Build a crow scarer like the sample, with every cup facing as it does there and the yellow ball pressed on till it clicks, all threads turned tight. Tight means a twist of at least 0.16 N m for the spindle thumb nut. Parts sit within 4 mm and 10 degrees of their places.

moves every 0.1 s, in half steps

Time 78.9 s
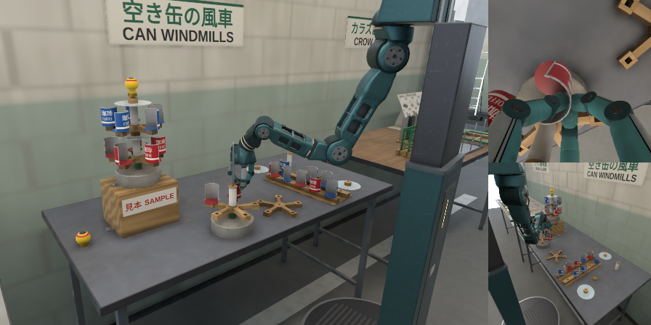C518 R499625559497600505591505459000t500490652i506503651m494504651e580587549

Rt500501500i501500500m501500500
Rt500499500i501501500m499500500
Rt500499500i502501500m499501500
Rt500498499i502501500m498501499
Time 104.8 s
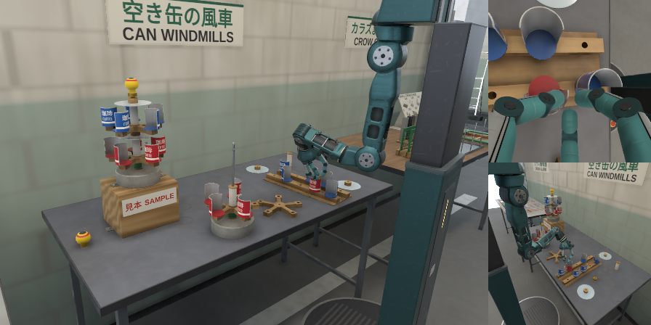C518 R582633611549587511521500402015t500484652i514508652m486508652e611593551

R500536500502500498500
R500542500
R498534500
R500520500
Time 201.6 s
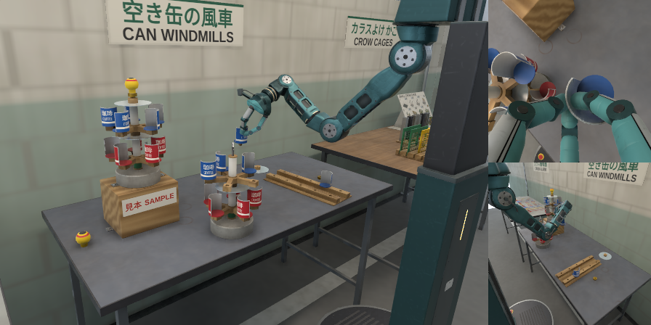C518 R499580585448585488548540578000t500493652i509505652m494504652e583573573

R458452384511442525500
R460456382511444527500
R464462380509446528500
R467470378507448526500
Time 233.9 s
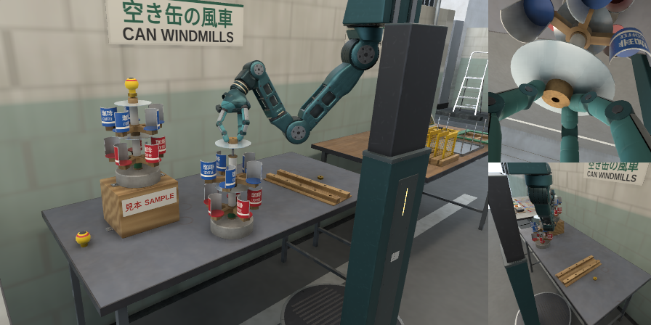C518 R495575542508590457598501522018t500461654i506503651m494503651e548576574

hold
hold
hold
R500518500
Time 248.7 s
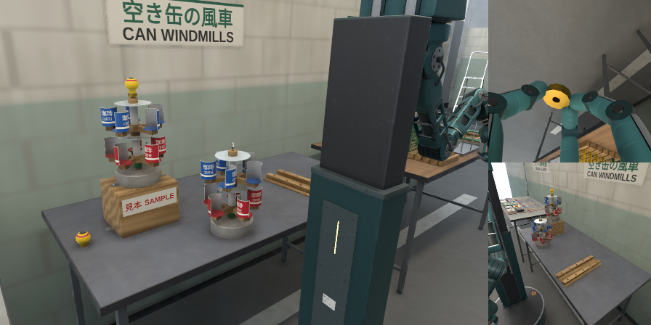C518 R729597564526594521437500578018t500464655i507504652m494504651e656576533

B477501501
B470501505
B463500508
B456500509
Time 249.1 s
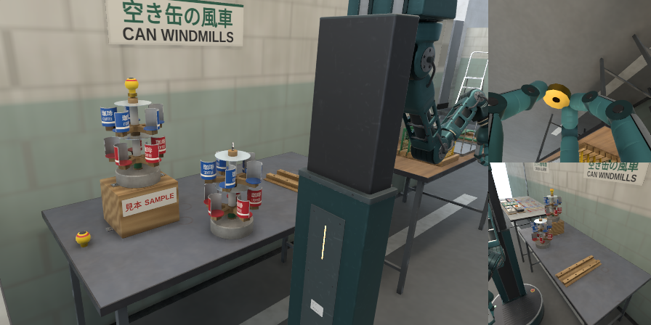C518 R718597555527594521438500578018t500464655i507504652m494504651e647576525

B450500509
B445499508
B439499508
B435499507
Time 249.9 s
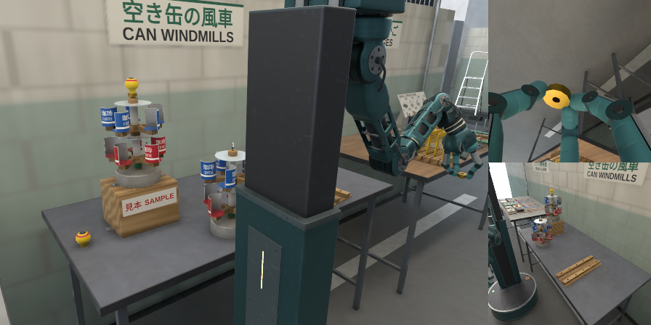C518 R673597526526594522436500577018t500464655i507504652m494504651e603576496

B426499500
B426499499
B429499500
B432499500
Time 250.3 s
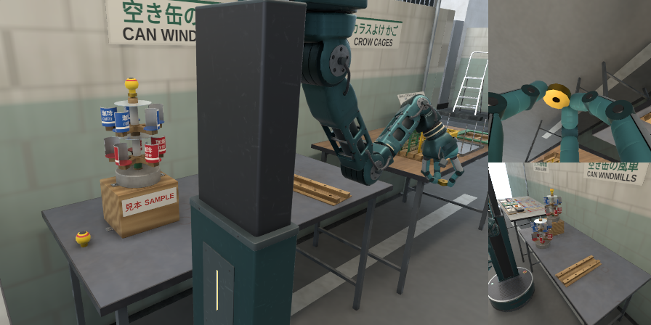C518 R647596508527594522436500577018t500464655i507504652m494504651e578576478

B434499499
B438499499
B443499499
B449499498
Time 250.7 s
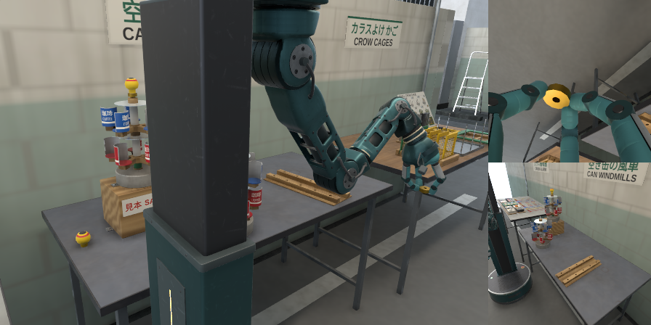C518 R626597493526594522436500577018t500464655i507504652m494504651e556576462

B455499498
B461499498
B468499498
B476499498
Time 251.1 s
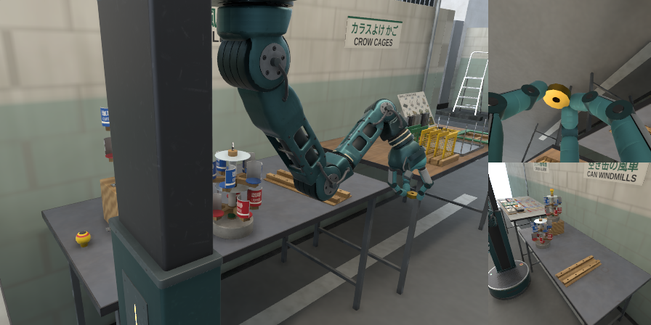C518 R614597484526594522436500577018t500464655i507504652m494504651e542576452

B483499498
B491499498
B495499503
B491499515
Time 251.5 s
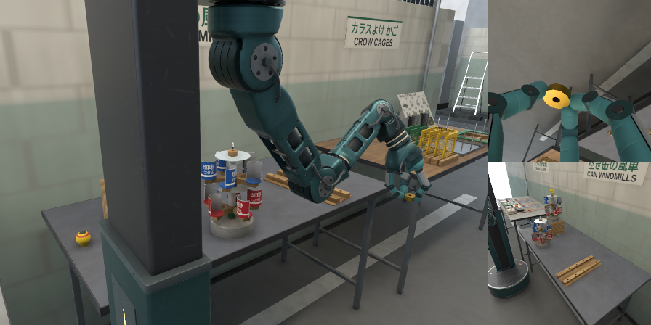C518 R611597482526594522436500577018t500464655i507504652m494504651e539576449

B481499532
R494496500 B470498545
R488492499 B461498554
B455497562
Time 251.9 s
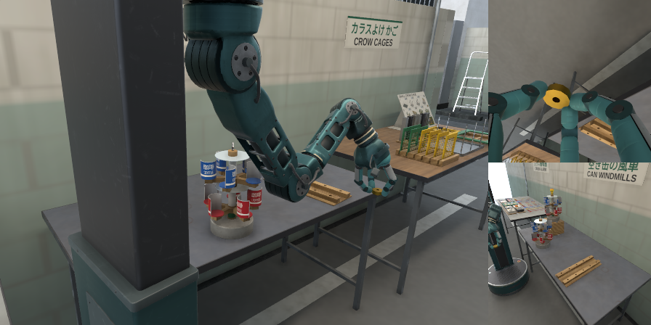C518 R588597492523594525425500566018t500464655i507504652m494504651e524576449

B452497568
B451497571
R502502500 B452497569
B455497566
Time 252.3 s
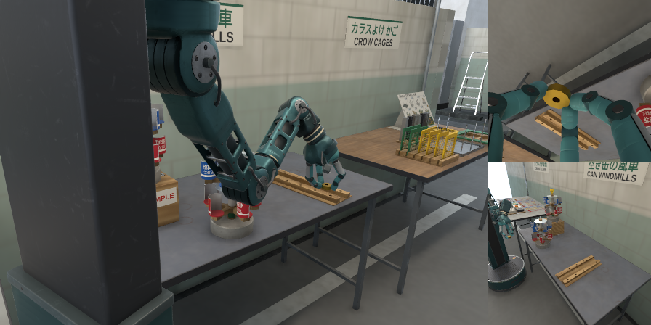C518 R552597498517594530413500549018t500464655i507504652m494504651e499576443

B461497557
B469498545
B479499530
R508504502 B490499514
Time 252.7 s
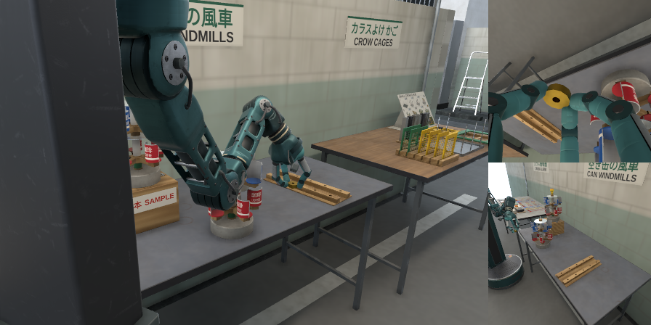C518 R531596497514594532408500538018t500464655i507504652m494504651e483576436

R510504503
hold
hold
hold
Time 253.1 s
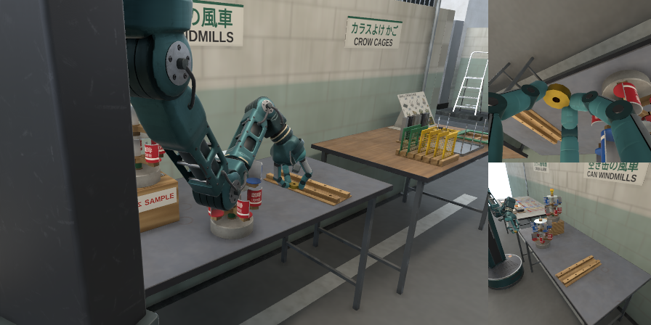C518 R533597498513594531408500538018t500464655i507504652m494504651e483576436

hold
hold
R500500500
hold
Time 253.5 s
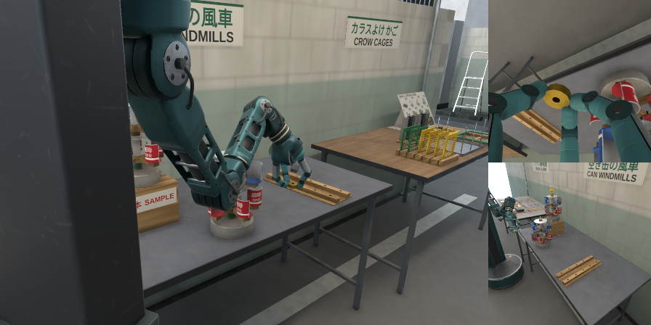C518 R532597498513594532408500538018t500464655i507504652m494504651e483576436

hold
hold
R477486515498488500500 B500500500
R452470535494476500500
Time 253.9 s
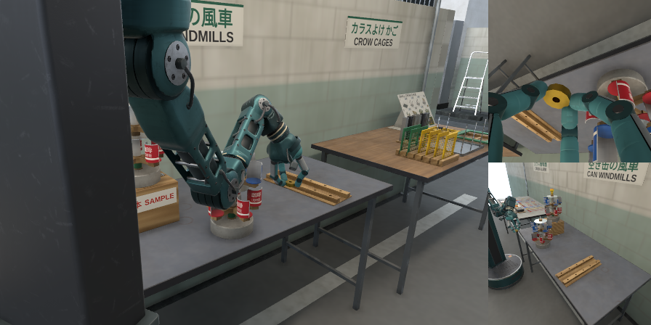C518 R529595500511594531405500533018t500464655i507504652m494504651e482576436

R425454554492462502500
R405446565492454502500
R396440570494450500500
R393440568496448500500
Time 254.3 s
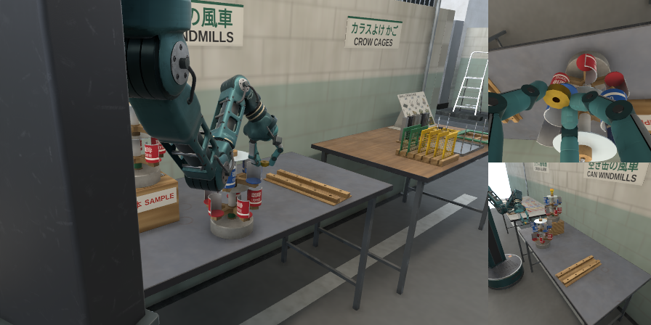C518 R508584514501596528400501500018t500464655i507504652m494504651e477570446

R393438566498448500500
R393438564500450500500
R393438564504452500500
R397442560506454500500
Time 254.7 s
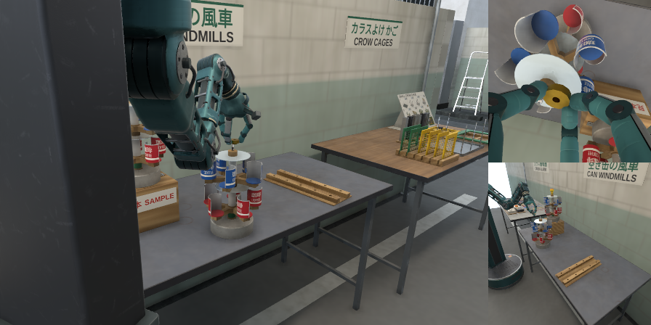C518 R485571527491596527407501464018t500464655i507504652m494504651e469561456

R416452547506464500500
R440466531504474500500
R469482516
R492494504502496500500
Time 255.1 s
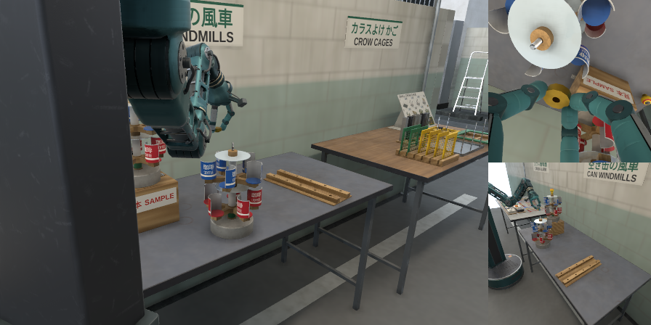C518 R474565533488595527413503450018t500464655i507504652m494504651e464556461

hold
hold
hold
hold
R520506507
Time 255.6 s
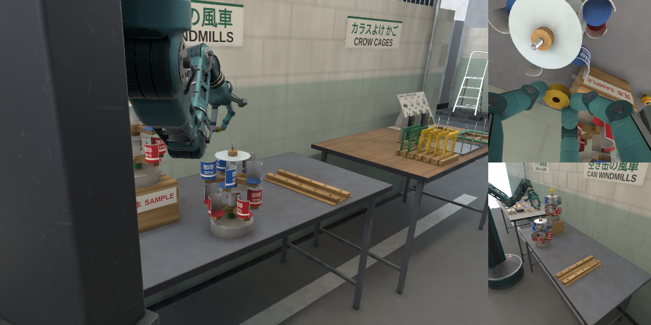C518 R475565533488595528414503450018t500464655i507504652m494504651e464556460

R541512516
R551516519500500502500
R549520519
R541526516
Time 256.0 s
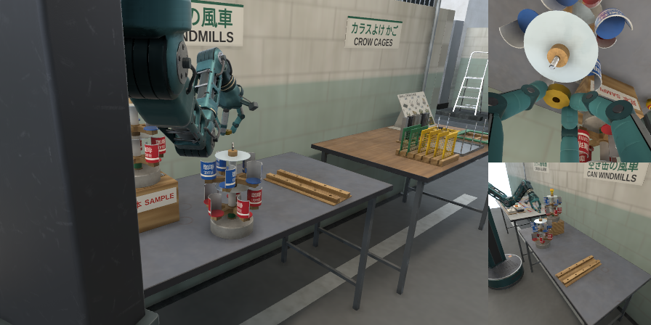C518 R484568537487595527414502450018t500464655i507504652m494504651e470555461

R527526511
R512518503
hold
hold
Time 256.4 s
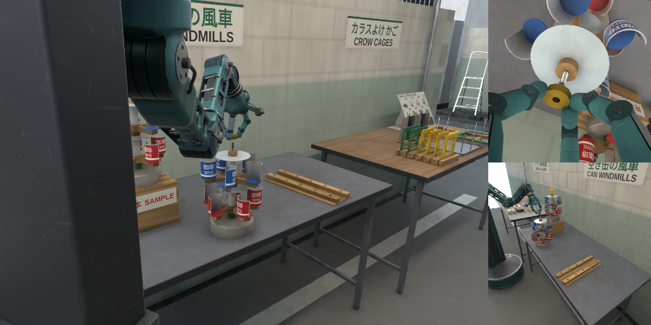C518 R487572538487595527414502450018t500464655i507504652m494504651e471555460

hold
R500508500500500498500
R500516500
R500520500
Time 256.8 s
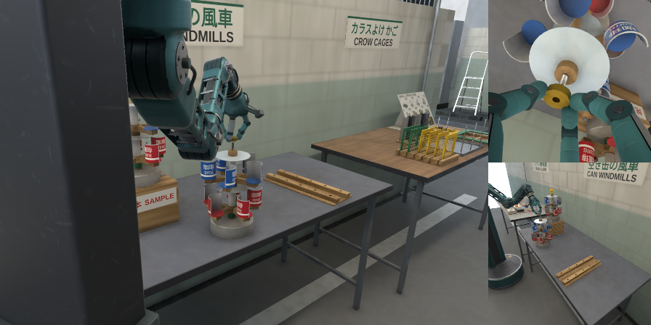C518 R487574538487595527414503450018t500464655i507504652m494504651e471556459

R500516500
R500510500
hold
hold
hold
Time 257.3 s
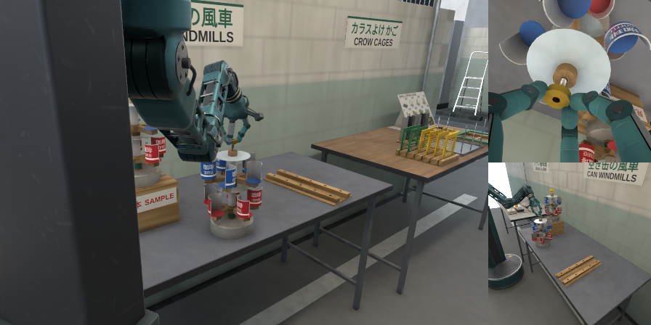C518 R487576538487595527414503450018t500464655i507504652m494504651e471557459

R500508500500500498500
R500516500
R500520500498500498500
R500516500
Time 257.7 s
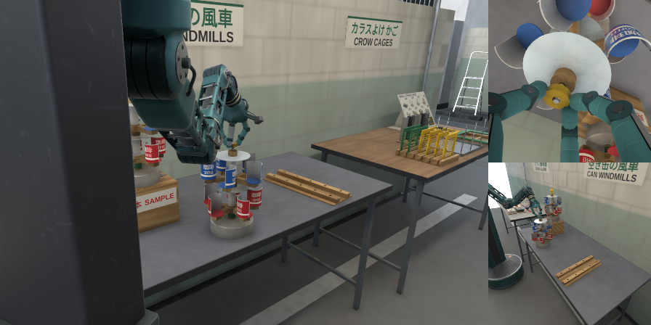C518 R487579538489596527414504450018t500464655i507504652m494504651e471558458

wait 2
R502498500
hold
R502498500502502500500
R500498500502512500500
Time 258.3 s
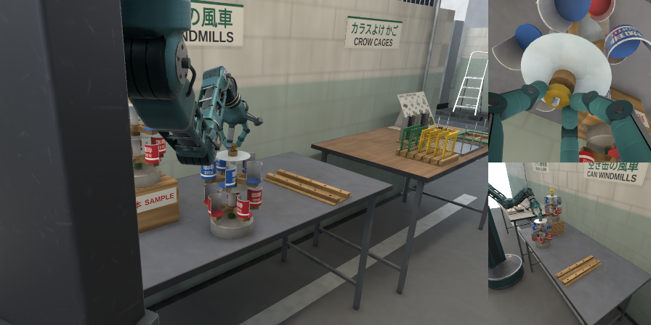C518 R487580538489596527413504451018t500464655i508504652m494504651e470559458

R498498502500524500500
R496498504500542500500
R496498506500558500500
R494500508500568500500
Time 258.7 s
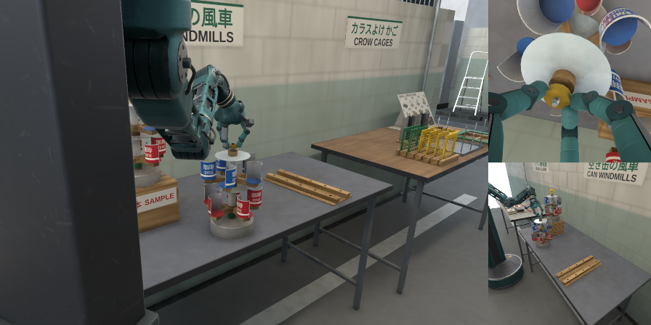C518 R487580540498596529402503483018t500464655i508504652m494504651e467556460

R494498508500572500500
R497498510500568500500
R498500508500560500500
R498498506500544500500
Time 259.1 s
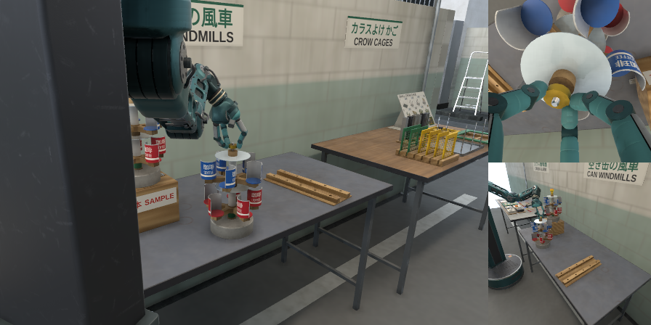C518 R487580542512595527404504529018t500464655i508504652m494504651e462545467

R498498502500528500500
R500498500500514500500
hold
hold
Rt500493500i500500501m501500500
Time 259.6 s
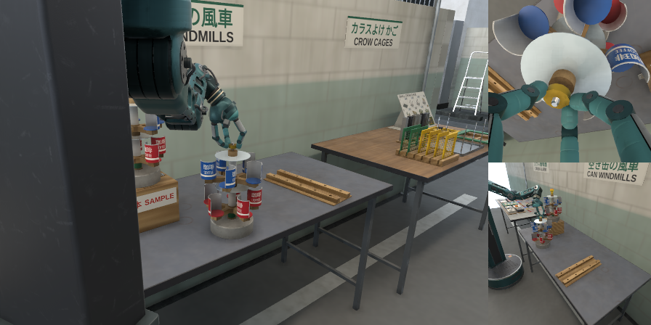C518 R487580542514595526407504537018t500464655i508504652m494504651e461540469

Rt500490501
Rt500488501
R500500500t500489501
Rt500492499m502499498
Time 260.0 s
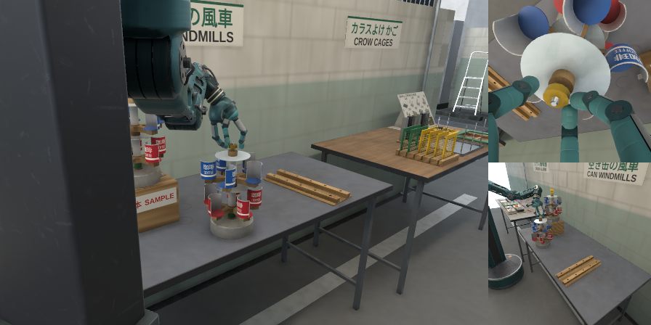C518 R486580542514595526407504537027t500452656i508505653m493504651e461540469

Rt500494499
Rt500495498
Rt500496499m501499500
Rt500499498m500500501
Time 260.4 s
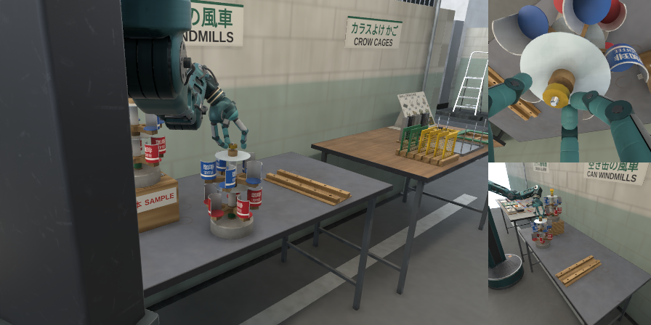C518 R486580542514596526407504537031t500445654i508505653m494504650e461540469

hold
Rt500502499m500500501
Rm500500501
R500498498t500502500i511507500m498501501
R496480494t500507500i515509500
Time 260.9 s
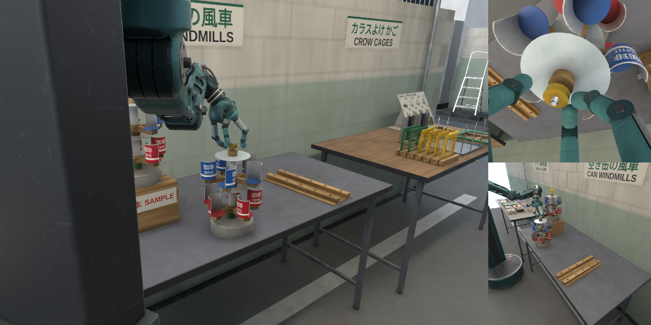C518 R486580542514595526407504537034t500446653i512507653m492504652e461540469

R493460490498498500500t500512499
R491444486498494500500t500512500
R493438484496484502500t500512500
R499452490490462507500t500512500
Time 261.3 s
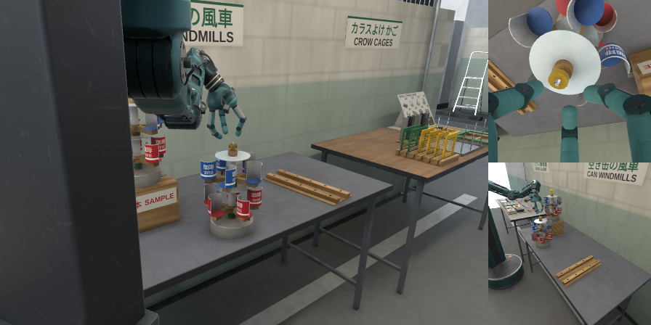C518 R484568539511596525404503529034t500461653i523513653m491505653e461540469

R508470498487442511500t500512500
R514488503489432511500t500510500m485509500
R516498505490428509500m487508500
R514506505494426506500m487508500
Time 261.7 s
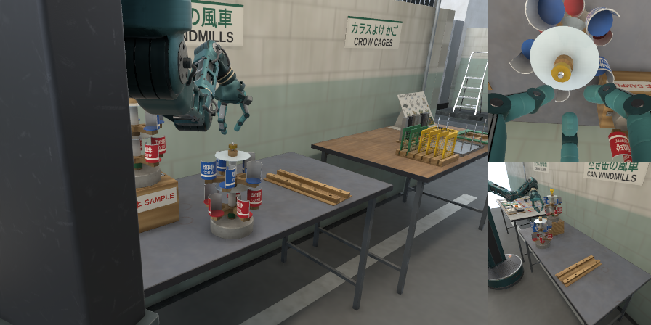C518 R487566539493598517402497479034t500472653i523514653m481511652e467541469

R514508505498426504500
R514512505502426502500
R514516505504426500500
R514522505508428500500
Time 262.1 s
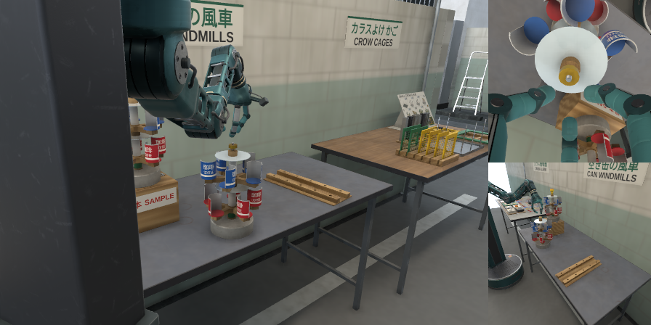C518 R489569540484598512427497432037t500473653i523514653m477514653e474545466

R514526505510432501500
R510530501508448502500
R506530500506466502500
R502520500504484502500
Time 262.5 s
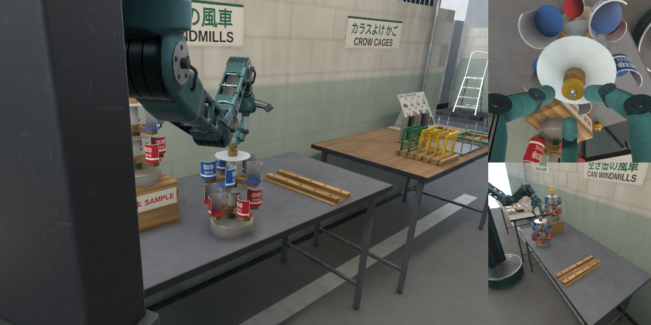C518 R491575541479597511454500411037t500473653i523514653m476514653e479549462

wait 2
R500498500500500500500
R500500500
R500502500
R498512500
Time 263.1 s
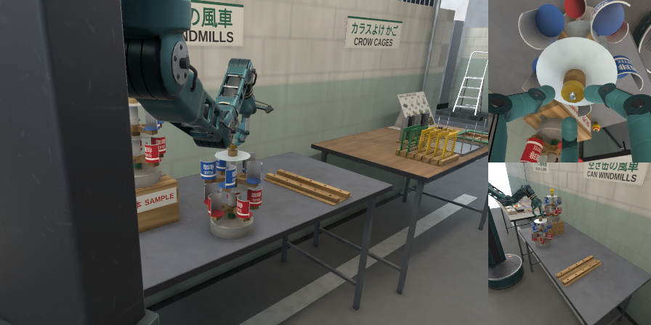C518 R491575541479597511455501411037t500473653i523514653m476514653e480549462

R498522498498500502500
R498528498
R500528500
R500518500
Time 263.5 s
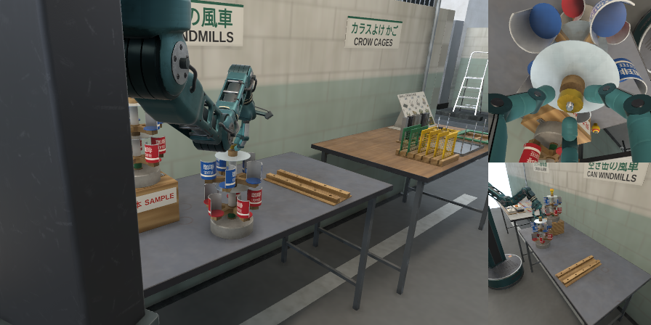C518 R491580541478597510455499411037t500473653i523514653m476514653e480551461

hold
hold
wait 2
Rt500505500i494497500m505497500
hold
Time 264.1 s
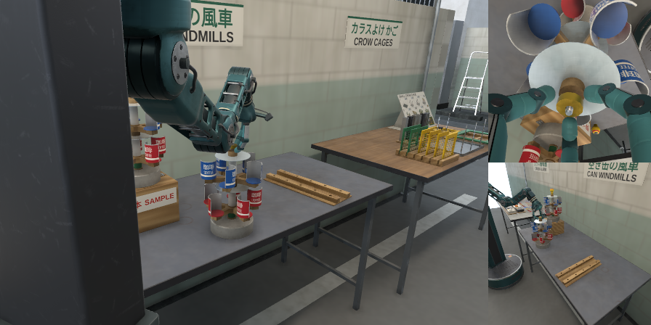C518 R491581541478597510455499411036t500474653i523513653m477513653e480552461

Rt500505500i494497499
Rt500505500i496498499m505497500
Rt500503499i494496497m505497498
Rt500508496i487493494m511494494
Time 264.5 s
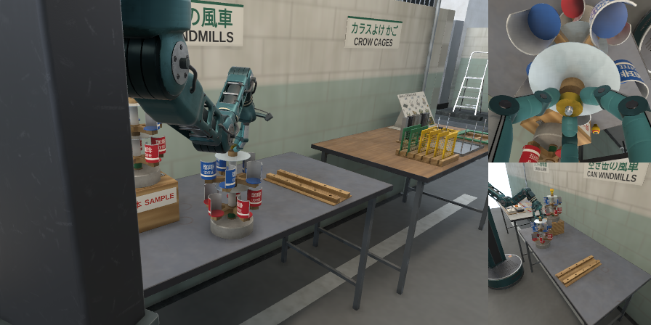C518 R491581541478597510455499411026t500479653i519511653m481511653e480552461

Rt500510495i484491492m514492492
Rt500510495i484491492
R500498500500512500500
R500498500500536500500t500510495i484491491m514492492
